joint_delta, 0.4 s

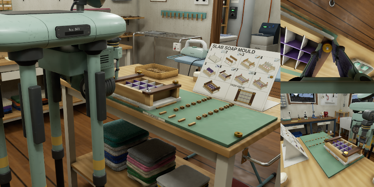R joints -103 107 64 123 61 101 133, 503 210 962, 0 0 -100, -36 93 0, 27. Torso joints 585. Base. Camera -531 -917 1354, 71 64 -31, 67 -74 1

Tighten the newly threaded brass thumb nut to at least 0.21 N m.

R501500501498501500501513 B500500500
